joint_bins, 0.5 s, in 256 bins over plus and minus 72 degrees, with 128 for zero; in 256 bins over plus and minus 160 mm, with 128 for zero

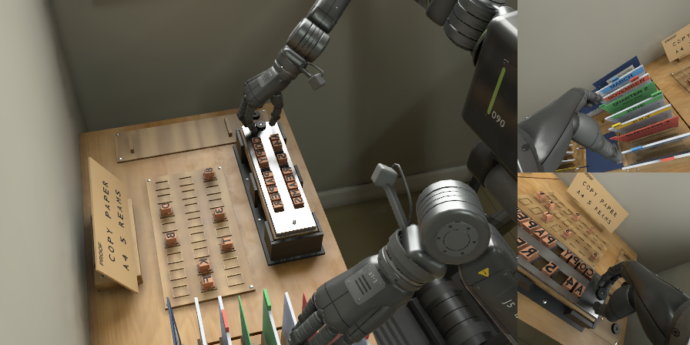R joints 111 87 -126 124 -131 51 -124, 406 -379 95, -1 -1 -100, 100 -6 -1, 30, tips 15 24 125, 23 69 126, 6 69 125, -10 41 66, -22 39 60. L joints 78 37 -40 97 52 -105 37, 550 228 325, -1 0 -100, -100 0 1, 96, tips 15 12 123, 21 -106 124, 4 -106 125, -13 -107 122, -28 -104 102. Torso joints 281. Base. Camera 777 508 1015, -25 -61 -75, -93 37 1

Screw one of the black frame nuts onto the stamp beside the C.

126 131 131 118 167 113 63 79 128 128 128 128 128 128 128 128 128 128 128 128 128 128 128 128 128 128 128 128 128 128 255 128 128 128 128 128 128 128 128 128 128 128 128 128 128 128 128 128 128 128
